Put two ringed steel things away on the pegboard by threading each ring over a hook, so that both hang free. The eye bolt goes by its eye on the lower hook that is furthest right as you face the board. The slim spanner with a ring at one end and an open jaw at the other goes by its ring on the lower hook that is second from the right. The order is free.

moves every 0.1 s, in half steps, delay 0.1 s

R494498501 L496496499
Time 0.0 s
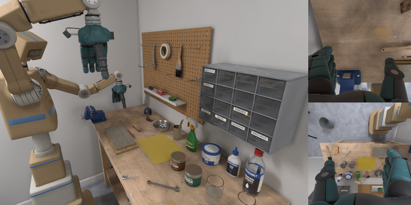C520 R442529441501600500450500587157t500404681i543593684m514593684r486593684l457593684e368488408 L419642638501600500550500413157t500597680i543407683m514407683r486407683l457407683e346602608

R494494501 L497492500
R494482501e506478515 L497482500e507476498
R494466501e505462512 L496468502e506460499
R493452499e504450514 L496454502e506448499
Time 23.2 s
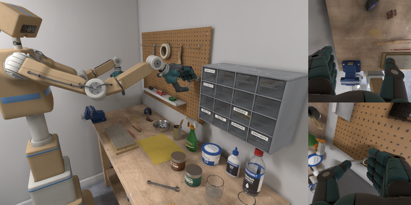C520 R550566515574554540527421555051t500460681i543537685m514537685r486537685l457537685e428557458 L419611638501600500550500413157t500597680i543407683m514407683r486407683l457407683e345571608

R498498509502506504500
R497496510508510509500
R497496513510514513500
R499496514510516513500
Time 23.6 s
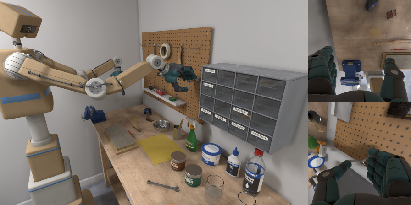C520 R549566516573556539535420550051t500460681i543537685m514537685r486537685l457537685e428555459 L419611638501600500550500413157t500597680i543407683m514407683r486407683l457407683e345571608

R501498514513512513500
R504500514520506511500
R503500513521504507500
R497504503518502500500m500498500r500499500
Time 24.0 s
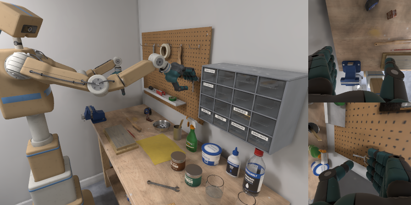C520 R551567519571557542544418537039t500470679i543535685m514535685r486535685l457535685e429553461 L420611638500600500550500413157t500597680i543407683m514407683r486407683l457407683e345571608

R497502500516500493500
R500504500516500490500
R502502504515500489500
R502506507515500489500
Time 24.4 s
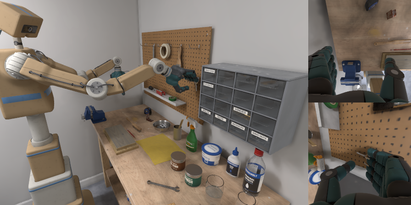C520 R553569519574546548538411526035t500473679i543534685m514534685r486534685l457534685e427557458 L419611637501600500549500413157t500597680i543407683m514407683r486407683l457407683e345572608

R505506509514500486500
R504506508514502486500
R499502504512502489500
hold
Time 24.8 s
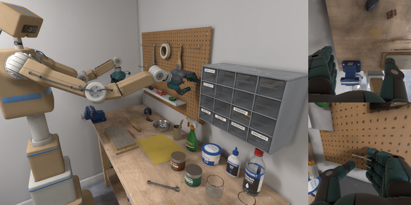C520 R555571521578536551532407518035t500473679i543534685m514534685r486534685l457534685e425562457 L419611638501600500549500413157t500597680i543407683m514407683r486407683l457407683e345571608

hold
hold
R494478501t500494502i500496499m500496499r500496499l500496499
R492462501t500490502i500501499m500501499r500501499l500501499
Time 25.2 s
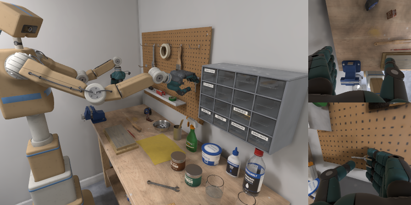C520 R555570521578535552531407517035t500472679i543533685m514533685r486533685l457533685e425562457 L419611638501600500550500413157t500597680i543407683m514407683r486407683l457407683e345571608

R487454497498498499500
R476464491498494499500i500502499m500502499r500502499l500502499
R458472478494490495500
R438484465488486493500
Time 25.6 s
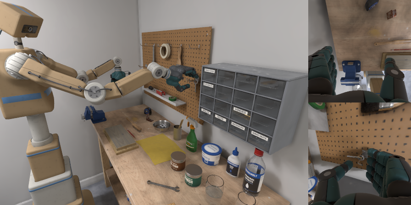C520 R551562519577535554528406521044t500464680i543534684m514534684r486534684l457534684e425562452 L419611638501600500550500413157t500597680i543407683m514407683r486407683l457407683e345571608

R425508449484486494500
R424532435483486496500
R433560421477488502500
R445576413472490506500
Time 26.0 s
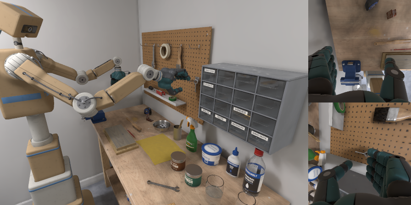C520 R535571503572543555524411538045t500463681i543534683m514534683r486534683l457534683e417570433 L419611638501600500550500413157t500597680i543407683m514407683r486407683l457407683e345571608

R451584408470492509500
R453588407468492510500
R453586407468492510500
R451586405468492510500
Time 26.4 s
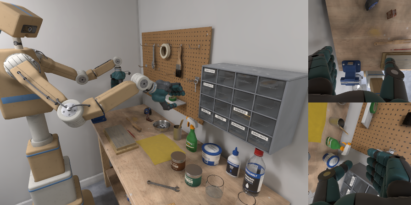C520 R526590483566558547526423559045t500463681i543534683m514534683r486534683l457534683e409572417 L419611638500600500549500413157t500597680i543407683m514407683r486407683l457407683e345571608

R451586405467492512500
R451586405467492512500
R453588407467492512500
R453588407468492510500
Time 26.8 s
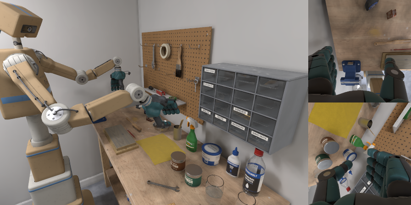C520 R517607465560571537527439575045t500463681i543534683m514534683r486534683l457534683e402572406 L419611638501600500550500413157t500597680i543407683m514407683r486407683l457407683e345571608

R453586407468492510500
R453586407468492510500
R454586408467492512500
R456588409467492512500
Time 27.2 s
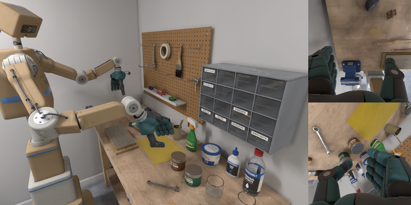C520 R507630442551584520525463590045t500463681i543534683m514534683r486534683l457534683e394573399 L419611638501600500550500413157t500597680i543407683m514407683r486407683l457407683e345571608

R459590414469492513500
R461596419467490512500
R469602425466490513500
R477604434466490513500
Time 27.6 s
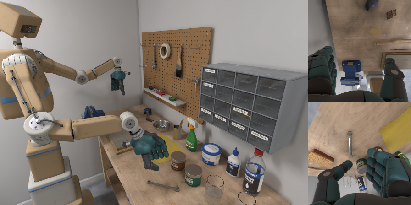C520 R500649425542590505520485597045t500463681i543534683m514534683r486534683l457534683e391579401 L419611638501600500550500413157t500597680i543407683m514407683r486407683l457407683e345571608

R486578457473492511500
R491546480482496506500
R497514495490498502500
R496500499
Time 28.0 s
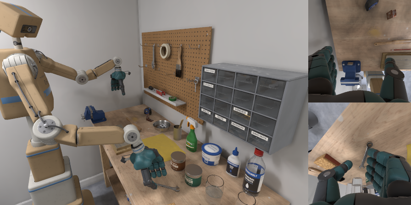C520 R498662419537593494516500599045t500463681i543534683m514534683r486534683l457534683e392584408 L419611638501600500549500413157t500597680i543407683m514407683r486407683l457407683e345571608

hold
hold
hold
hold
R499494502
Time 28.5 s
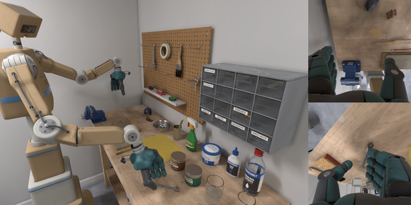C520 R498662419537593494516500599045t500463681i543534683m514534683r486534683l457534683e392584408 L419611638501600500550500413157t500597680i543407683m514407683r486407683l457407683e345571608

R499494502
hold
hold
hold
R494498501501502498500
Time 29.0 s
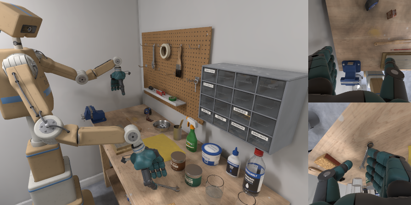C520 R498662419537593494516500599045t500463681i543534683m514534683r486534683l457534683e392584408 L419611638501600500550500413157t500597680i543407683m514407683r486407683l457407683e345571608

R494502501
R494506501
R494506501
R494504501
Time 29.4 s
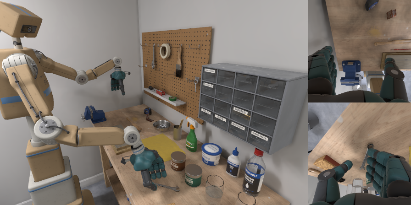C520 R498664419537593494517500599045t500463681i543534683m514534683r486534683l457534683e392585409 L419611638501600500550500413157t500597680i543407683m514407683r486407683l457407683e345571608

R497504500
R497504500
R497506500
R496506499
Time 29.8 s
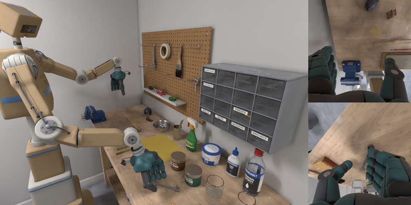C520 R498666419537593494517500599045t500463681i543534683m514534683r486534683l457534683e392586410 L419611638501600500550500413157t500597680i543407683m514407683r486407683l457407683e345571608

R496506502
R496494502
hold
hold
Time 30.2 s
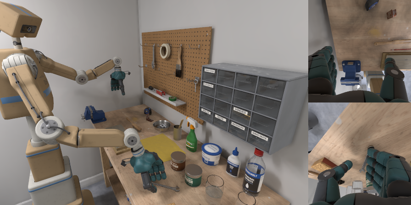C520 R498667419537593494517500599045t500463681i543534683m514534683r486534683l457534683e392586410 L419611638501600500550500413157t500597680i543407683m514407683r486407683l457407683e345571608

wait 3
R496496499
R497498500
hold
hold
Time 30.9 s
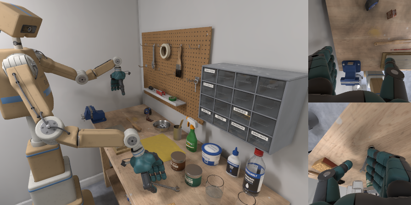C520 R498667419537593494517500599045t500463681i543534683m514534683r486534683l457534683e392586410 L419611638501600500550500413157t500597680i543407683m514407683r486407683l457407683e345571608

Ri500501500
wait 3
R494498501
R486500507
R476498514
R466496519i500502500
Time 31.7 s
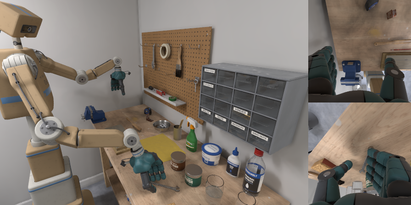C520 R496667421537593494517499599045t500463681i543534683m514534683r486534683l457534683e390587409 L419611638501600500550500413157t500597680i543407683m514407683r486407683l457407683e345571608

R459496521
R457496524
R457498524i500502501
R460498524
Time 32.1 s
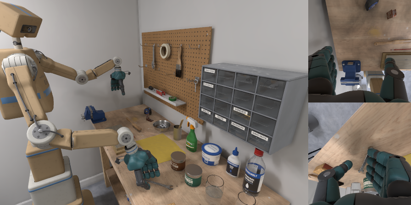C520 R487667425538592494517500599045t500463681i543534683m514534683r486534683l457534683e383589406 L419611638501600500550500413157t500597680i543407683m514407683r486407683l457407683e345571608

R460498524
R458498522
R457498524
R458498525
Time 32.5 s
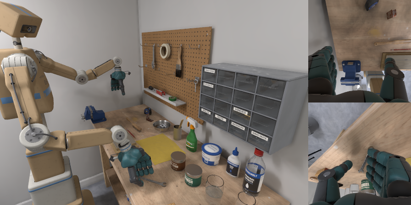C520 R479667430538592494517500599045t500463681i543534683m514534683r486534683l457534683e377592404 L419611638501600500550500413157t500597680i543407683m514407683r486407683l457407683e345571608

R457498524
R458498522
R460498524
R460498524
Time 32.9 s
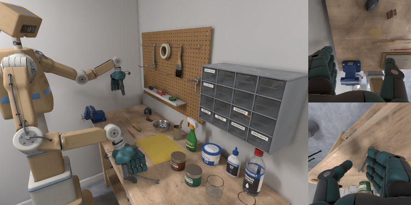C520 R471667435538592494517500598045t500463681i543534684m514534684r486534684l457534684e371594403 L419611638501600500550500413157t500597680i543407683m514407683r486407683l457407683e345571608

R460498524
R466498519
R476498514
R486498507
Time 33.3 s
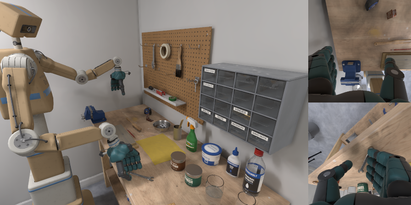C520 R465667439538592494517500598045t500463681i543534684m514534684r486534684l457534684e366597404 L419611638501600500550500413157t500597680i543407683m514407683r486407683l457407683e345571608

R493494502
R494476501
R496460502
R497468500i500501500
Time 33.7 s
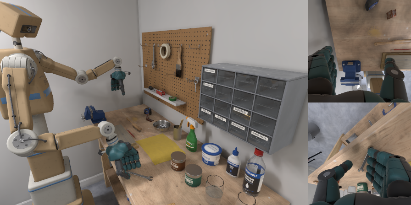C520 R464662440538592494517500599045t500463681i543534684m514534684r486534684l457534684e367595402 L419611638501600500549500413157t500597680i543407683m514407683r486407683l457407683e345571608

Ri500499500
Ri500499500
Ri500499500
R502496501500502503500i500499500
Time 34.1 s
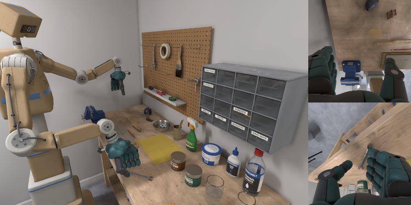C520 R464662440537593494517500598045t500463681i543534684m514534684r486534684l457534684e367594401 L419611638501600500550500413157t500597680i543407683m514407683r486407683l457407683e345571608

R520498498501504508500i500499500
R539500496503508515500i500499500
R556502495503512521500i500500499
R566502492505512525500i500500499
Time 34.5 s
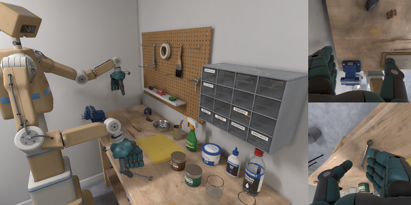C520 R472663439527596493523500597045t500463681i543534683m514534683r486534683l457534683e378593407 L419611638501600500550500413157t500597680i543407683m514407683r486407683l457407683e345571608

R569500492505514525500i500501500
R566500492507514524500i500501500
R553504495505512519500i500501500
R546506494503510515500
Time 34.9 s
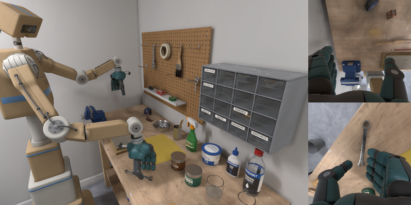C520 R486665437508600497532501595045t500463681i543534683m514534683r486534683l457534683e399587421 L419611638501600500550500413157t500597680i543407683m514407683r486407683l457407683e345571608

R539508496503508513500
R529506496501506508500
R515506497499502504500
R503502500
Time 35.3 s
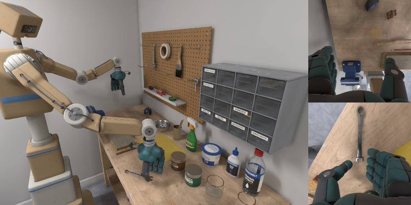C520 R493668437499600498536502593045t500463681i543534683m514534683r486534683l457534683e412578434 L419611638501600500550500413157t500597680i543407683m514407683r486407683l457407683e345571608

hold
hold
hold
hold
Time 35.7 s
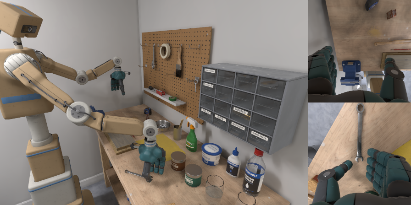C520 R493668437499600498535502594045t500463681i543534683m514534683r486534683l457534683e413578434 L419611638501600500550500413157t500597680i543407683m514407683r486407683l457407683e345571608

R492496501500502500500
R487498500501502498500
R487500500
R488502498
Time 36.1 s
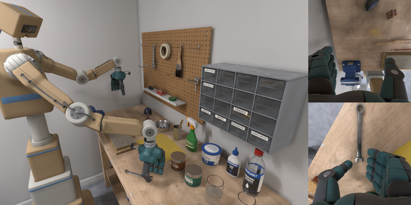C520 R492669437500600498536502593045t500463681i543534683m514534683r486534683l457534683e411579433 L419611638501600500550500413157t500597680i543407683m514407683r486407683l457407683e345571608

R492504501
R492504501498502499500
R494502501
R493504499
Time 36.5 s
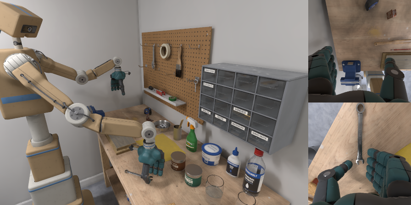C520 R492671436500600498537502593045t500463681i543534683m514534683r486534683l457534683e411580434 L419611638501600500550500413157t500597680i543407683m514407683r486407683l457407683e345571608

R494502501
R494502501
R492494501
R492492501
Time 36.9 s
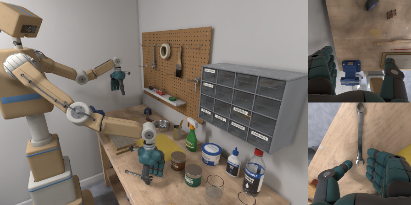C520 R492672437500600498537502593045t500463681i543534683m514534683r486534683l457534683e412579435 L419611638501600500550500413157t500597680i543407683m514407683r486407683l457407683e345571608

hold
hold
hold
hold
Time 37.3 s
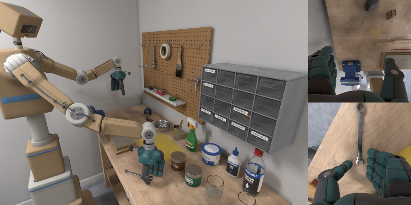C520 R492672436500600498537502593045t500463681i543534683m514534683r486534683l457534683e411580434 L419611638501600500550500413157t500597680i543407683m514407683r486407683l457407683e345571608

R494494501
hold
hold
hold
